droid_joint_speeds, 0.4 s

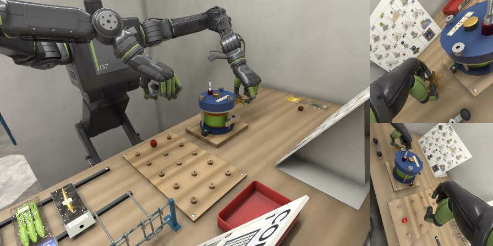R joints 118 36 -109 113 -94 49 -137, 464 -41 174, 0 0 -100, 77 64 0, 13, tips 18 27 106, 18 67 108, 6 43 74, -10 40 66, -22 39 60. L joints 109 67 -120 111 68 -47 43, 500 297 65, -1 1 -100, -98 20 1, 12, tips 17 -24 107, 18 -59 108, 6 -44 67, -10 -41 60, -21 -40 54. Torso joints 357. Base. Camera 919 -343 408, -67 55 -49, 66 75 -7

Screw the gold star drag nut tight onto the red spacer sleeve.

[-0.01, 0.00, 0.00, 0.00, 0.00, 0.00, -0.01, 0.86, 0.000, 0.000, 0.000, 0.000, 0.000, 0.000, 0.000, 0.000, 0.000, 0.000, 0.000, 0.000, 0.000, 0.000, 0.000, 0.31, -0.48, 0.31, 0.25, -0.01, -1.34, 1.73, 1.00, 0.002, -0.005, -0.002, 0.001, 0.003, -0.003, 0.000, -0.002, -0.004, -0.002, -0.002, -0.002, -0.001, 0.000, -0.003, 0.003, 0.000, 0.000, 0.000]
